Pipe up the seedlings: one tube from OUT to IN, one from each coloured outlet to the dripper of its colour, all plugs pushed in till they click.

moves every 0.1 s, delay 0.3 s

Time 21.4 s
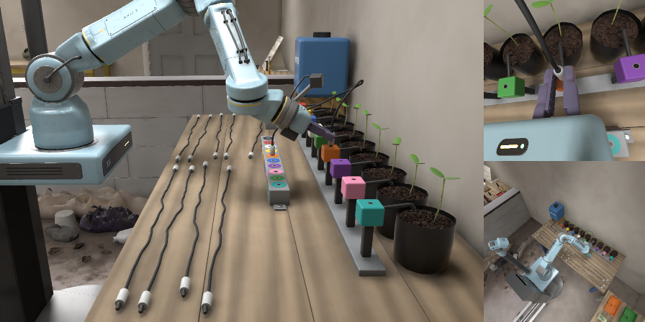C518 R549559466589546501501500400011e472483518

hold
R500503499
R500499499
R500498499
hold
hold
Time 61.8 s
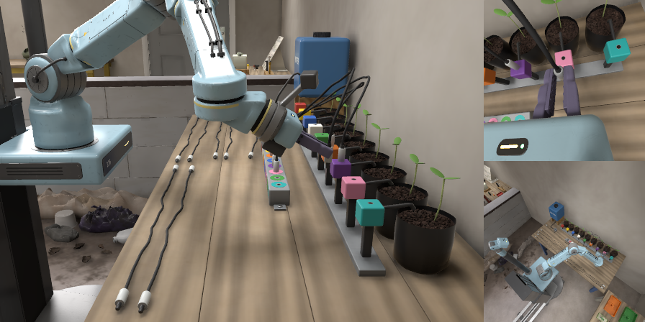C518 R537551415588547500500500400011e464484478

R521501500
R527505500
R525509500
R517510499
R507508500
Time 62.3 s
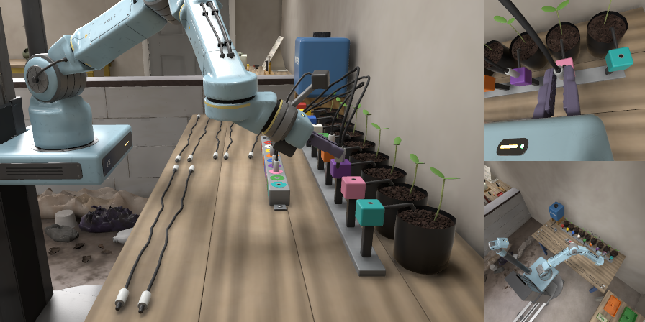C518 R545552416588547500500500400011e466489478

R500507500
R499507500
R500509500
R500509500
R500511499
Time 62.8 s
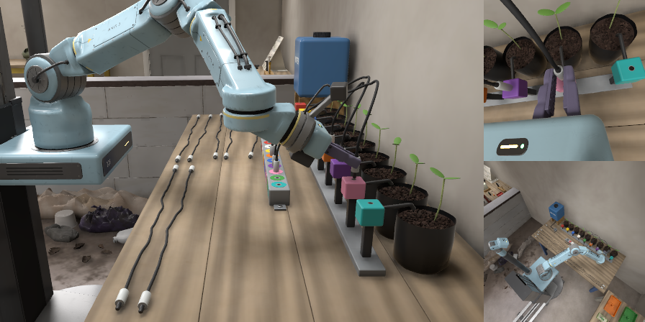C518 R549556416588547500500500400011e468494477

R500512499
R500512499
hold
R501508499
hold
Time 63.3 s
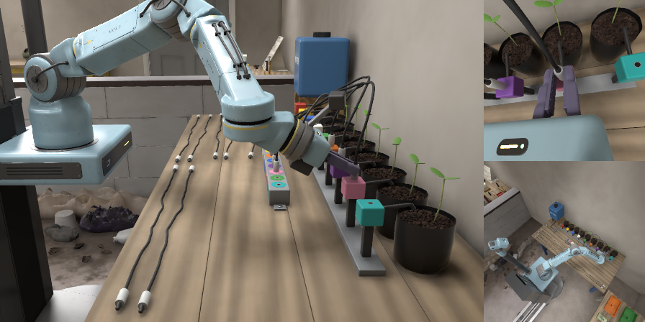C518 R549559416589546500500500400011e469496476

hold
R501505499
R501501499
R501499499
R501498499
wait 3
